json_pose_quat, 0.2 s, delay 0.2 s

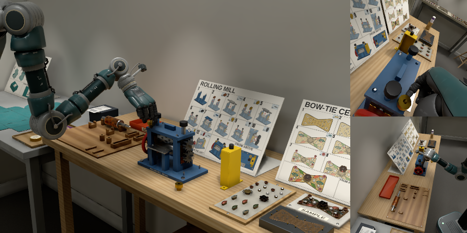R 282 -508 162, 16 -13 -98, -59 -81 1, 21, tips 15 21 124, 15 69 125, 6 43 74, -10 41 66, -22 39 59. Base. Camera -1207 -813 648, 95 13 -29, 14 -99 0
{"arm": {"position": [0.282, -0.508, 0.162], "rotation": [0.035, 0.946, -0.307, 0.096], "gripper": 0.021, "thumb": [0.015, 0.021, 0.124], "index": [0.015, 0.069, 0.125], "middle": [0.006, 0.043, 0.074], "ring": [-0.010, 0.041, 0.066], "little": [-0.022, 0.039, 0.059]}, "base": [0.000, 0.000, 0.000]}

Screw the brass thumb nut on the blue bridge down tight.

{"arm": {"position": [0.282, -0.511, 0.163], "rotation": [0.020, 0.981, -0.166, 0.098], "gripper": 0.022, "thumb": [0.016, 0.021, 0.124], "index": [0.015, 0.073, 0.125], "ring": [-0.010, 0.040, 0.065], "little": [-0.022, 0.039, 0.060]}, "base": [0.000, 0.000, -0.001]}
